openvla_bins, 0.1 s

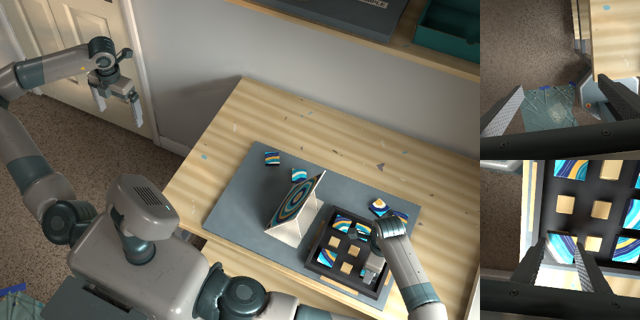R 388 333 1603, 1 58 82, 46 -73 51, 49. L -372 -141 1672, 1 58 81, 89 37 -28, 128. Base. Camera 1578, -1 -58 -82

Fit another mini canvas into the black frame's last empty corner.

128 128 128 128 128 128 89 128 128 128 128 128 128 255 128 128 128
